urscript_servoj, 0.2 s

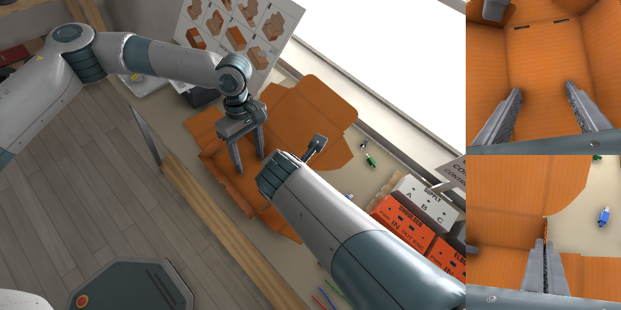R joints 128 13 -134 105 -99 49 97, 702 -73 57, 55 -3 -84, -6 -100 0, 2. L joints 91 31 -86 89 106 -74 -37, 658 55 19, -2 -43 -90, -100 6 0, 68. Torso joints 605. Base. Camera 389 -88 601, 37 29 -88, 74 -67 9
servoj([2.2277, 0.2212, -2.3399, 1.8408, -1.7201, 0.8617, 1.6944]) # right
rq_move(251) # right
servoj([1.5853, 0.5396, -1.5029, 1.5474, 1.8427, -1.2840, -0.6504]) # left
rq_move(119) # left
set_torso([0.605])
set_base([0.000, 0.000, 0.0000])

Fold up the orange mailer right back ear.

servoj([2.2179, 0.1966, -2.3658, 2.0618, -2.1919, 1.0195, 2.1574]) # right
rq_move(254) # right
servoj([1.5929, 0.5422, -1.5145, 1.5536, 1.8399, -1.2802, -0.6391]) # left
set_torso([0.604])
set_base([0.000, 0.000, -0.0002])
